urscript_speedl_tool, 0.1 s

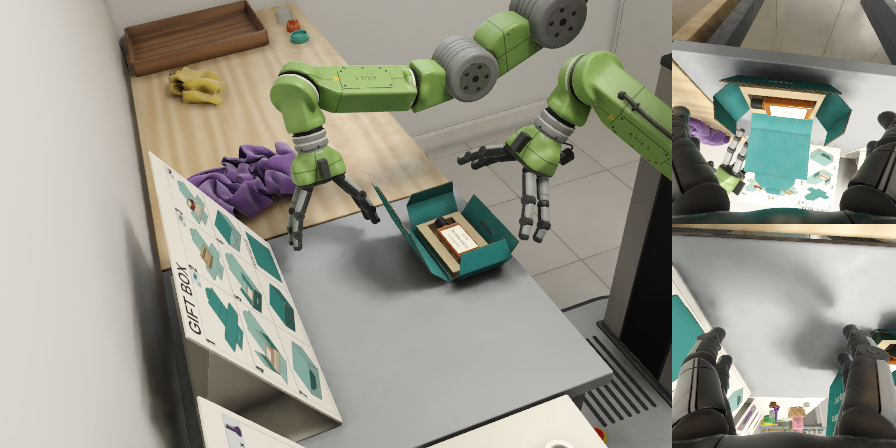R -90 714 864, 13 93 -36, 93 1 38, 126, tips 19 -74 147, 18 74 147, -18 74 146, -18 -74 147. L 192 683 855, -58 81 -11, 33 11 -94, 126, tips 18 100 127, 18 -101 129, -18 -102 129, -18 103 128. Base. Camera 769, -7 63 77, 99 12 0

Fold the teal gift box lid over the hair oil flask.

speedl(in_tool([0.102, 0.111, -0.010, 0.00, 0.00, 0.00]), a=5) # right
rq_move(1) # right
set_thumb([0.000, 0.000, 0.000]) # right
set_index([0.000, 0.000, 0.000]) # right
set_middle([0.000, 0.000, 0.000]) # right
set_ring([0.000, 0.000, 0.000]) # right
speedl(in_tool([-0.048, 0.020, 0.013, 0.20, -0.13, -0.12]), a=5) # left
rq_move(0) # left
set_thumb([0.000, 0.000, 0.000]) # left
set_index([0.000, 0.000, 0.000]) # left
set_middle([0.000, 0.000, 0.000]) # left
set_ring([0.000, 0.000, 0.000]) # left
set_base([0.000, 0.000, 0.00])
